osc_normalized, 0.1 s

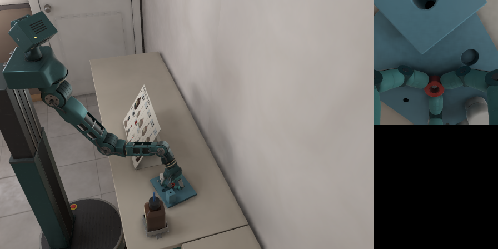R 571 -141 16, 0 0 -100, -70 71 0, 19, tips 0 -19 135, 14 8 136, -16 9 135. Base. Camera 463 -1207 1377, 12 75 -66, 99 -13 3

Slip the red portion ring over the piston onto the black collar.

[-0.015, -0.033, 0.108, 0.000, 0.000, -0.020, 0.94, 0.000, 0.000, 0.000, 0.000, 0.000, 0.000, 0.000, 0.000, 0.000, 0.000, 0.000, 0.000]
